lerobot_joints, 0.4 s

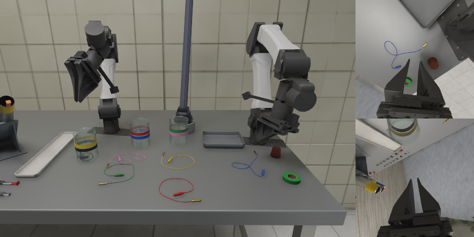R joints 21 -43 124 50 119 25, 290 -281 1059, 78 -21 -59, 28 96 3, 14. L joints -13 -20 132 71 82 27, 194 288 929, -1 -14 -99, -65 75 -10, 24. Camera 956 153 1260, -92 -17 -34, -18 98 0
{"right_j1.pos": 21.1, "right_j2.pos": -42.7, "right_j3.pos": 124.4, "right_j4.pos": 50.2, "right_j5.pos": 118.7, "right_j6.pos": 25.4, "right_grip.pos": 18, "left_j1.pos": -13.1, "left_j2.pos": -20.3, "left_j3.pos": 132.1, "left_j4.pos": 70.7, "left_j5.pos": 82.5, "left_j6.pos": 27.2, "left_grip.pos": 32}

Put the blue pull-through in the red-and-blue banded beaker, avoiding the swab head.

{"right_j1.pos": 21.1, "right_j2.pos": -42.7, "right_j3.pos": 124.4, "right_j4.pos": 50.2, "right_j5.pos": 118.7, "right_j6.pos": 25.4, "right_grip.pos": 18, "left_j1.pos": -5.1, "left_j2.pos": -24.1, "left_j3.pos": 141.7, "left_j4.pos": 66.0, "left_j5.pos": 89.0, "left_j6.pos": 29.4, "left_grip.pos": 32}
